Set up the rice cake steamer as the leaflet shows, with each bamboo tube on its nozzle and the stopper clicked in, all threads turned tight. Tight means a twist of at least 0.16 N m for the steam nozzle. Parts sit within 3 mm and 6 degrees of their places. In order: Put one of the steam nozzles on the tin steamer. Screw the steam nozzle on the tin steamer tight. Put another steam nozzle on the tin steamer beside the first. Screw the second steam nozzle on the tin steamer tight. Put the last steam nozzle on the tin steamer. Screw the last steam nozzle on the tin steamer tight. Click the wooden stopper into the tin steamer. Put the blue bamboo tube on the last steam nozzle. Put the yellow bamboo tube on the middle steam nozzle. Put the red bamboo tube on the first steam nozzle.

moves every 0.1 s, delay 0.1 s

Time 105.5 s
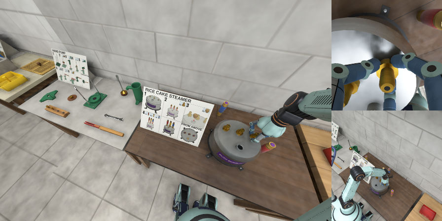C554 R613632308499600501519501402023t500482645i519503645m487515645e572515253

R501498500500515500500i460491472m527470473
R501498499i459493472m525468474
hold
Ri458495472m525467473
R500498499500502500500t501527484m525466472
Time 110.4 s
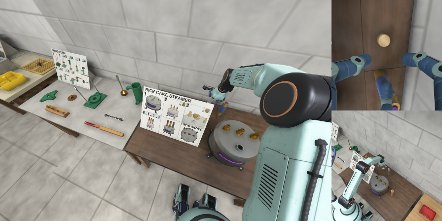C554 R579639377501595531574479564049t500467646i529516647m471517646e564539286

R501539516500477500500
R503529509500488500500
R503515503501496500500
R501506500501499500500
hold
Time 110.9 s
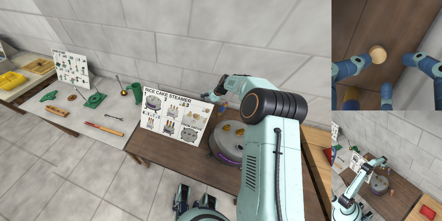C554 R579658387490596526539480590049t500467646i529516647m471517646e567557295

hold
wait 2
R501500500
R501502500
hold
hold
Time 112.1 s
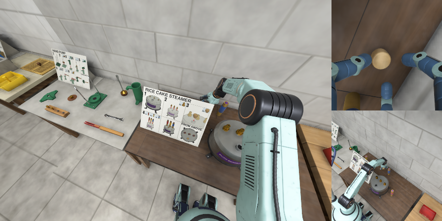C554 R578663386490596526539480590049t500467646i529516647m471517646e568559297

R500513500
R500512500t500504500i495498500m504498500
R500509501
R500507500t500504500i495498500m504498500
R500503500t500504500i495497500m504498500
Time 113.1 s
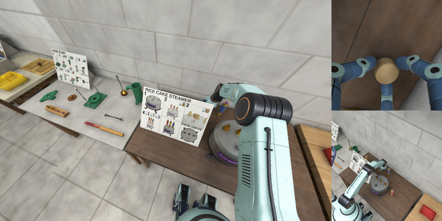C554 R578672386491596526539479590032t500475646i520511647m479513646e568564298

Rt500508497i489494495m510494495
Rt500516493i480488489m520488489
Rt500521489i474485483m526485484
Ri475485484
R500499500t500515493i482489490m518490490
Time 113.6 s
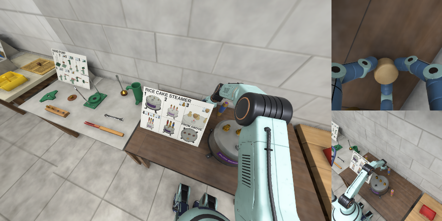C554 R578672386491596526539479590028t500477646i517510646m480511646e568564298

R500492500t500513494i484490491m517490491
R500483500
R501467499499501500500t500514494
R503454497
R507444493499503500500t500515493i482489490m519490490
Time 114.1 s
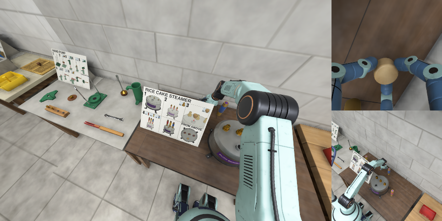C554 R578667386491596526539479590028t500477646i517510646m480511646e567559296

R512442486499504500500t500517492i480488488m521488488
R513447473498505500500t500519490i478486486m524487486
R512455459498505500500t500520490i476486485m525486485
R510460451498505500500
R509462447498505500500
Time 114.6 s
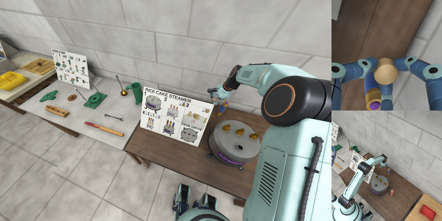C554 R583636374493597525546481587027t500477646i517510646m481511646e567537283

R508465446497506500500
R506468446497506500500
R506470444497505500500
R506472442498505500500
R506477440498505500500
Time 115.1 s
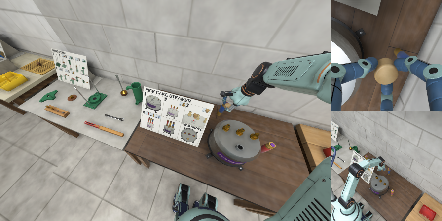C554 R587619348495597524554482583027t500477646i517510646m481511646e564515258

R505483438497505500500
R504491437497505500500
R504499438498505500500
R504508441498504500500
R503513449498503500500i477485486m524485485
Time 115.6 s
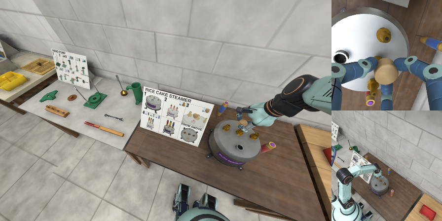C554 R590610312498597522562484577027t500477646i517510646m481511646e555505232

R501513464
R501510479
R501506490t500518492i480487489m521487488
Rt500514494i484490492m517490491
hold
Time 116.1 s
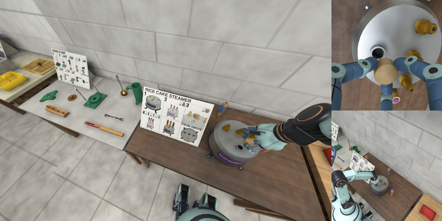C554 R591615295498598521564485576027t500477646i517510646m481511646e550503224

hold
R499509499499500501500t500520491i477486486m523486486
R498518499t500521489i476485484m525485484
R499521499
R499521499500500501500m525484484
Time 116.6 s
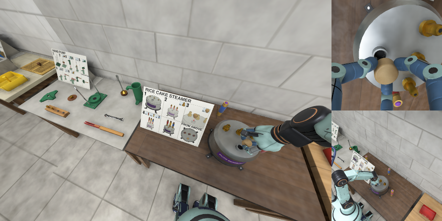C554 R590618295498598520564486576027t500477646i517510646m481511646e552503227

R499516499
R500511500
R500510500
R500511500
R500512500
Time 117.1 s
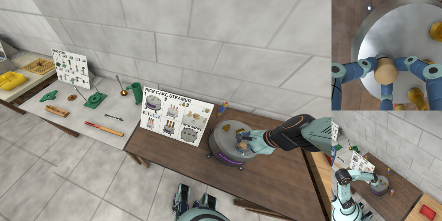C554 R590627295497598520564487576027t500477646i517510646m481511645e556505232

R500511500
R500512500t500523488i471483480m528484482
R499512500t500526487i468481477m531481479
Rt500528485i465480473m533480476
hold
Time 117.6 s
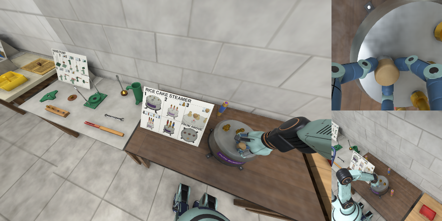C554 R590629295497598520564486576026t500478644i518510645m482512644e557505234

R499506501
R500501501
R500498501
R499495501500500500500
Rt500526486i467481476m531481478
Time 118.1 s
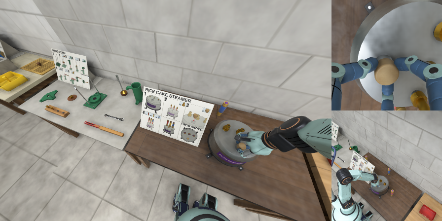C554 R590629294497598519564487576026t500478645i517510645m482512644e556505233

Rt500527485i467481474m532480476
R500496500t500528484i465480473m534480475
Rm534480474
Rt500522489i472484481m527484483
Rt500508497i490494495m510494496
Rt500499500i501501500m499500500
Rt500497500i503502500m498502500
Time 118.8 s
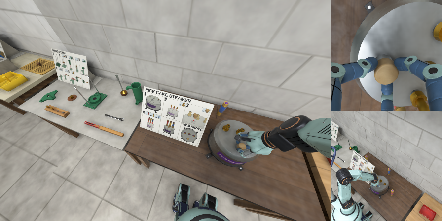C554 R590628294497598519564487576027t500477645i517510646m481512645e556505232

Rt500497499i503502499m497502499
hold
hold
Rt500499501i504502501m498500501
R499499500t500498501i504502501m498500501
R499493500i504502501m498501502
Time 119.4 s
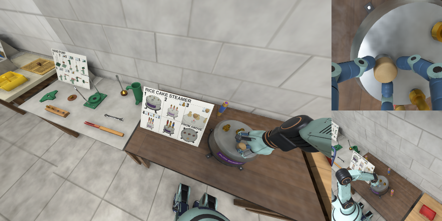C554 R590628295497598520564487576035t500473645i521512646m478514645e556505232

R500485501t500495501i505503500m496502501
R502474508501501498500
R504466519502503497500i503502500
R507472535504507494500m498501500
R510484549506511491500
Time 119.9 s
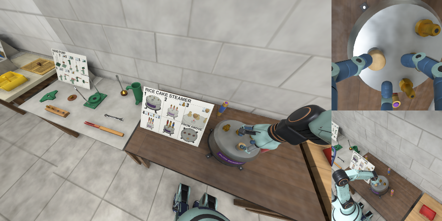C554 R591617299500598521565484574047t500468646i527516646m473516647e552503227

R511495558506512493500
R511503559506512498500
R510510558506512501500
R510516557505511502500
R509520557505511503500
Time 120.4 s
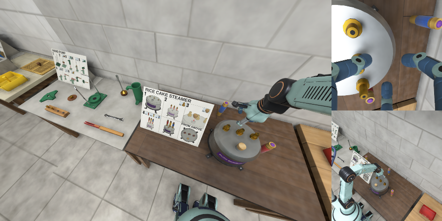C554 R597614328513595529578473557048t500468647i528516646m472516647e559508242

R509523557505512504500
R509524556505511504500
R510525554505510504500
R509524550505509503500
R508521544504507502500
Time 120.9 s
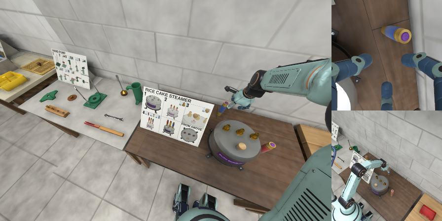C554 R602626358512594533589475538048t500468647i528516646m472516647e568522267

R506515532503504501500
R504510520
R502505509
hold
R500500500
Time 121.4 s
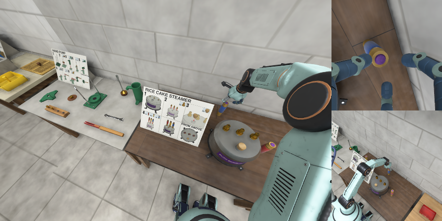C554 R605633373513593535592476531048t500468647i528516646m472516647e571534279

hold
R500502500
R499511501
R498521502
R498521502501500500500
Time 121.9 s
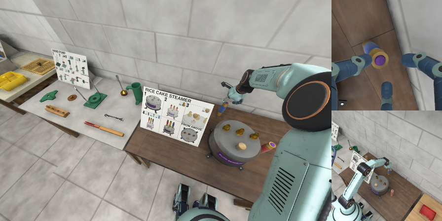C554 R605635373513593535592476531048t500468647i528516646m472516647e571534279

R499516500
R500513499
R500512499t500505500i496498500m504497500
R500510500
R500507500t500505500i496498500m504497500
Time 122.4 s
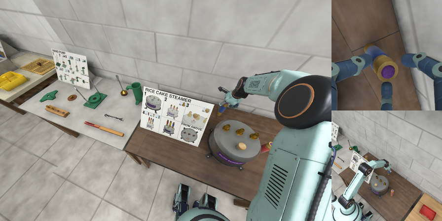C554 R604644373513592536592475530047t500469647i527516646m472516647e572538282

Rt500505500i496497500m505497500
Rt500505500i496497500m505498500
Rt500505500m505498500
Rt500505500i496498500m505497500
Rt500504498i494497497m506496497
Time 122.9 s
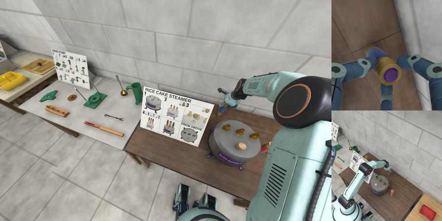C554 R604646373513592536592475530033t500477647i522513647m479513647e572539283

Rt500512494i484491492m516490491
Rt500519490i475485485m525485484
Rt500521490i475485485m526485484
Rt500520490i476486486
hold
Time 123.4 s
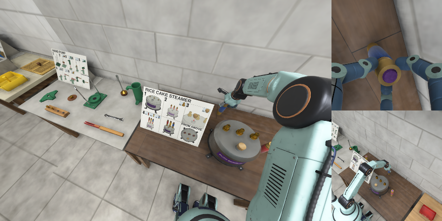C554 R604646373513592536592475530029t500478646i519511645m480511646e572539283

R500499500
R500493500
R501484499
R503469494500501500500
R505457487499503500500
R506450477498504501500
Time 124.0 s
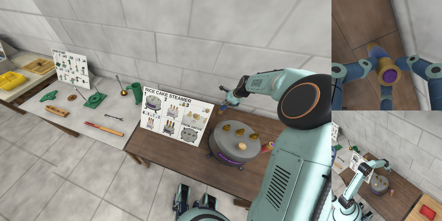C554 R605639372513592536592475530029t500478646i519511645m480511646e571535279

R508449470498505501500
R508451465498506501500
R508453461498506501500
R508453458498506501500
R508455457498506501500
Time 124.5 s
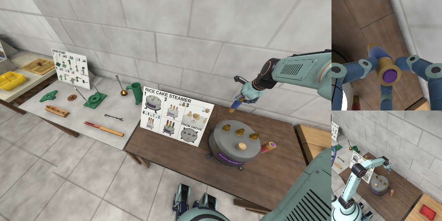C554 R609612356515593533595477521029t500478646i519511645m480511646e567519262

R508457455497506501500
R507462452497506501500
R506468448498506500500
R504475444498506500500
R502485445498505501500
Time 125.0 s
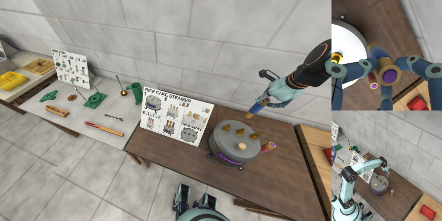C554 R613591331517594529597479511029t500478646i519511645m480511646e560507240

R501494450498504501500
R500500463
R499502476
R500502489
hold
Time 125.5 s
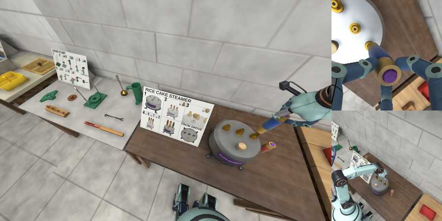C554 R613587308518595527598480506029t500478646i519511645m480511646e551503225

hold
R500500501499500500500
R500500500
R500501500
R501507501
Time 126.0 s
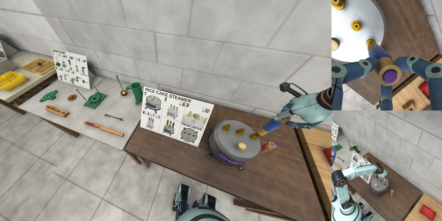C554 R613587308518595526598480506029t500478646i519511645m480511646e551503225

R501513502499500500500
R501512502
R500509500t500520490i478486487m525485484
R500509499
R500511500
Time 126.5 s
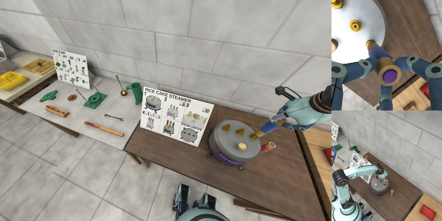C554 R613592308518595525598480507029t500478646i519511645m480511646e552503227

R500512500
R500512500
R500510500
R500508500
R500505500
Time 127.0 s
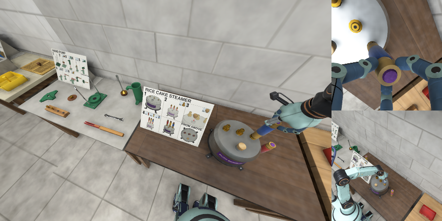C554 R613598308518595525598480507029t500478646i520511645m480511646e554504229

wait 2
Rt500510496i488493495m513492494
Rt500499500i499500500m501500500
Rt500498500i502501500m498501500
Rt500496500i503502500m497502500
R500502500i503501500m497501500
Rt500497500i502501500m498501500
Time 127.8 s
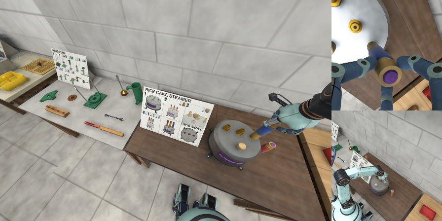C554 R613599308518595525598480507034t500475646i522512646m478513646e554504229

hold
Rm499501500
R500496500t500498500i501501500m498501500
R500489500
R497479503t500495501i504503501m496502501
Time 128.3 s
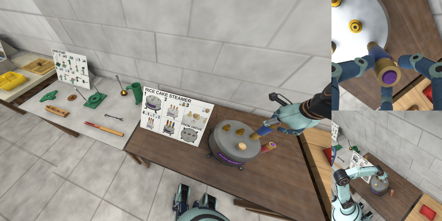C554 R613598308518595525598480507040t500472646i524514646m476514646e554504229

R492468510
R482467521500498501500
R471477535500496502500t500499500m499501500
R464491544500494502500
R461502545501492502500
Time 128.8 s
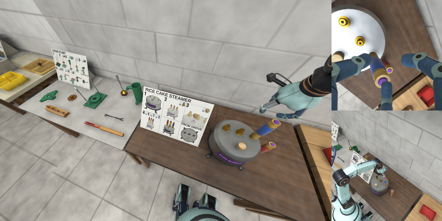C554 R604585320516595525598481510048t500468647i527516647m472516647e553504228

R459510545503491502500
R459514544504491502500
R460516543504491501500
R459518543504490501500
R459520543503490501500
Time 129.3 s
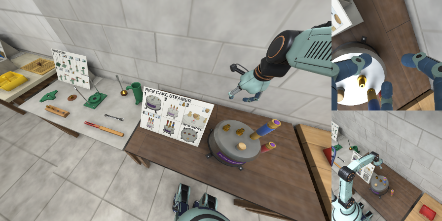C554 R584590341510595531596482523048t500468647i528516647m472516647e556507241

R460521543502491501500
R459522543502491500500
R459522542503491500500
R459522540503491500500
R459523539502491501500
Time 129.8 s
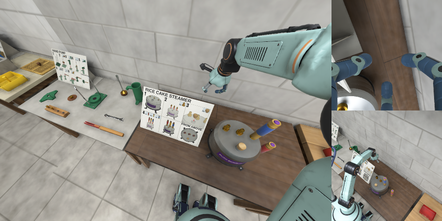C554 R562601364505594535590481539048t500468647i528516647m472516647e554515260

R457524538501490501500
R456525536500490502500
R455527534499490504500
R455528531496490507500
R452529528494489510500
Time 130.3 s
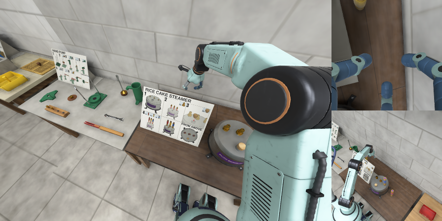C554 R536615386494594533582486556048t500468647i528516647m472516647e548530279

R452530524494489511500
R452530519495491510500
R456528512497494508500
R463524506498496505500
R476516502
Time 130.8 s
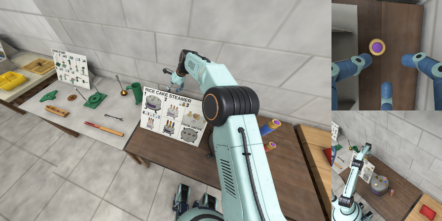C554 R510630395475594521573504568048t500468647i528516647m472516647e539554296

R487509501
R496503500500500501500
hold
hold
hold
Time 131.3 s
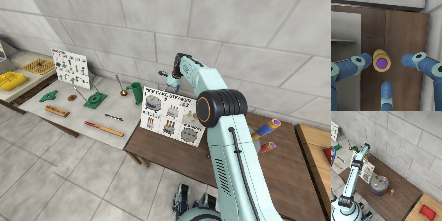C554 R505633396474594520572505569048t500468647i528516647m472516647e536559298

R499506499
R498511497501500501500
R498514497
R499513498
R499513500
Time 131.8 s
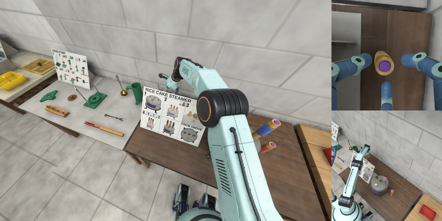C554 R505637395473594521572505569048t500468647i528516647m472516647e536559298

R499513500
R500513500
R500512500t500505500i496497500m505497500
R500509500
R500507500t500505500i495497500m505497500
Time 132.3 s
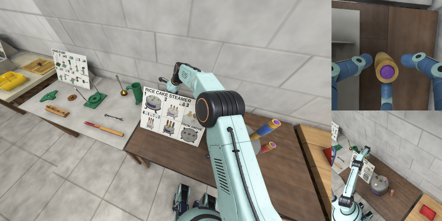C554 R504644395473594521572505569047t500468647i527516647m473516647e536561299

Rt500505500i495497500m505497500
Rt500505500i495497500m505497500
Rt500505500i495497500m505497500
Rt500503500i499500500m501499500
Rt500508497i489494495m511494495
Rt500516492i479488488m521488488
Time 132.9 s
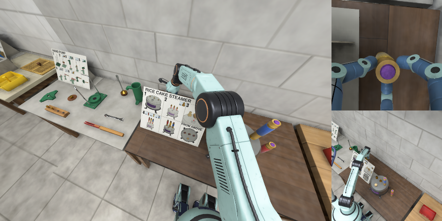C554 R504646395473594521572505569032t500476647i521512648m479512648e536562299

Rt500521489i473484483m528484482
hold
hold
R501492500
R503483499
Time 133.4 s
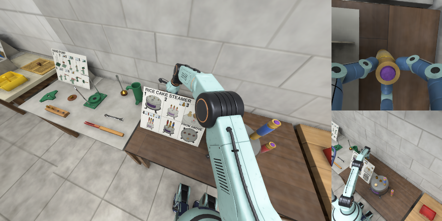C554 R504646395473594521572505569028t500478646i519512646m481511646e536562299

R512471497500501500500
R524462494499503500500
R536458492499505500500
R545458489499507499500
R550461488498509499500
